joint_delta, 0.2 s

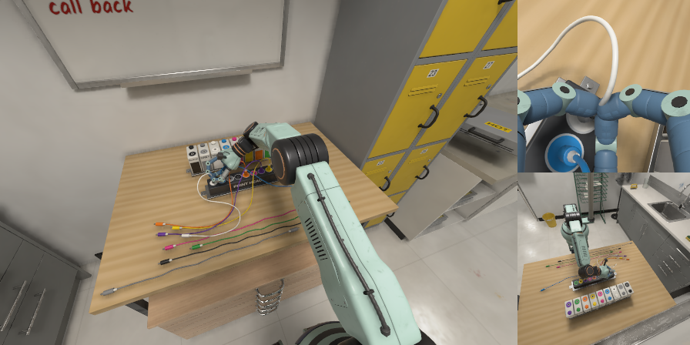R joints 0 57 55 55 77 -27, 633 194 82, -7 80 -60, 100 10 1, 0, tips 0 -13 132, 5 0 131, -4 4 130. Torso joints 291. Base. Camera 47 184 646, 68 -23 -70, -32 -95 0

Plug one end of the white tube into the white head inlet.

R499502497501499499513t500519485i476489477m518488479 B500500500
